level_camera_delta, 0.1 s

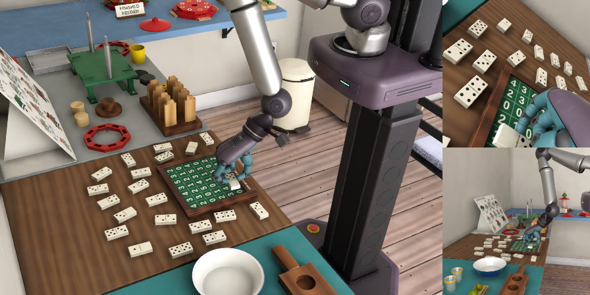R 50 830 1002, 0 100 0, -94 1 -35, 11, tips 18 29 107, 18 64 108, 6 45 63, -10 43 56, -22 42 51. Base. Camera 869, 2 58 81, 100 -3 0

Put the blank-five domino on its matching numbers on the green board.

R509506509499488500489t500506497i501493497m500500500r500500500l500500500 B500500500
